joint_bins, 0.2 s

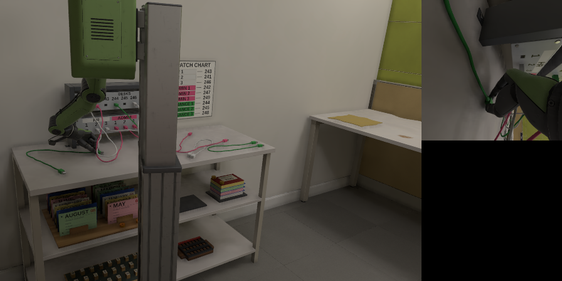R joints 0 38 41 -87 72, 107 -587 765, -70 20 -68, -27 -96 0, 2, tips 15 35 124, 17 59 125, 6 44 71, -10 40 63. Torso joints 819. Base. Camera 7 1088 1352, -25 -92 -30, -97 24 7

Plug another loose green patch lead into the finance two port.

128 128 128 128 128 0 128 128 128 128 128 128 128 128 126 128 128 126 128 128 128 128
